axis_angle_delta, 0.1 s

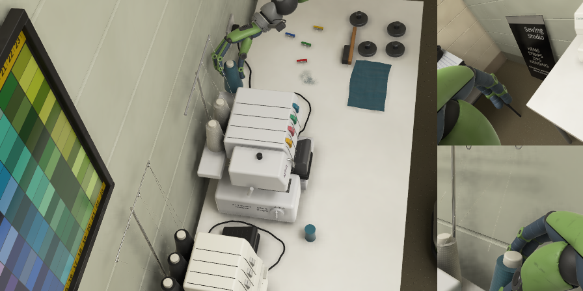R 512 -846 272, 59 11 -80, 65 -66 38, 44, tips 15 13 147, 23 72 144, 6 73 144. L 660 -18 470, 0 0 -100, -100 0 0, 118, tips 15 27 141, 23 -110 144, 6 -110 144. Camera 1363 95 1751, -35 -45 -82, -65 75 -13

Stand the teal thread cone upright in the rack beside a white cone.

right position: 1.9 0.0 -0.7; rotation: -0.74 0.01 -0.68 0.9; gripper: 3.0; thumb: 0.1 1.3 0.1; index: -0.1 -1.0 -0.2; middle: 0.0 -0.6 -0.2
left position: 0.0 0.0 0.0; rotation: -0.93 -0.35 0.13 0.1
